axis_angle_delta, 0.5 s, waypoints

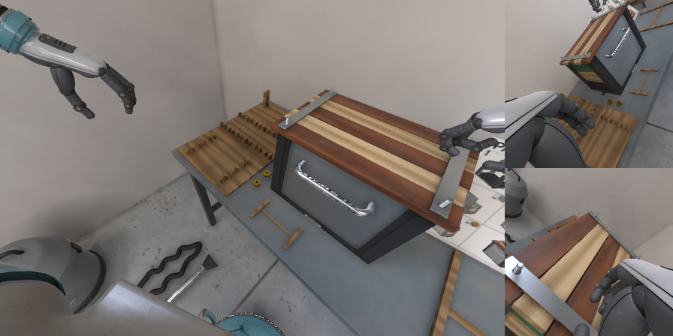R 527 -260 306, -2 -4 -100, 42 91 -5, 20, tips 17 23 107, 17 71 108, 6 44 74. L 402 439 340, 0 0 -100, -64 77 0, 60, tips 15 -10 124, 24 -84 125, 7 -84 125. Base. Head 20 49. Camera 172 27 557, 62 23 -75, 35 -94 0

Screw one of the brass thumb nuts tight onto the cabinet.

right position: -0.3 -0.6 2.8; rotation: 0.62 0.37 -0.69 0.7; thumb: -0.1 0.0 0.0; index: 0.0 0.0 0.0; middle: 0.0 0.0 0.0
left position: 0.5 -0.8 2.7; rotation: 0.02 0.02 1.00 1.0; gripper: 4.4; thumb: 0.0 -0.7 0.0; index: 0.0 0.7 0.0; middle: 0.0 0.7 0.0
base: 0.0 0.0 0.0
head: -0.1 0.0
